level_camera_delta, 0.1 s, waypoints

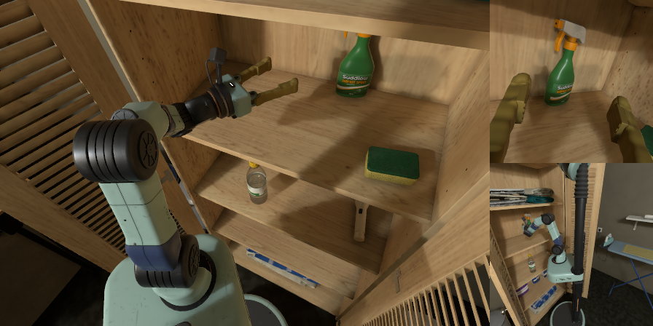R 33 332 483, 87 0 50, 50 0 -87, 81. Camera 1611, -9 78 61, 99 11 0

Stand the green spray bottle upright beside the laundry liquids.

R528500513499501500500
